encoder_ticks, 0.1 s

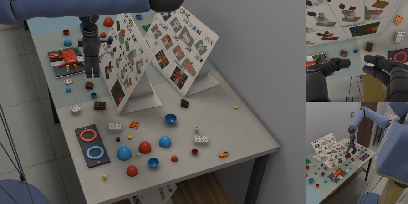R joints 99 51 -121 136 -67 -13 -57, 503 -242 953, 2 5 -100, -66 -75 -4, 32, tips 0 -28 159, 15 27 161, -15 26 160. Torso joints 818. Base. Camera -354 -1361 1999, 55 51 -66, 68 -73 1
3180,2624,676,3596,1290,1902,1396,32,0,-28,159,15,27,161,-15,26,160,818,0,0,2048

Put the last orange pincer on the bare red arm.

3201,2712,655,3600,1282,1907,1308,32,0,-28,159,15,27,161,-15,26,160,818,0,0,2048
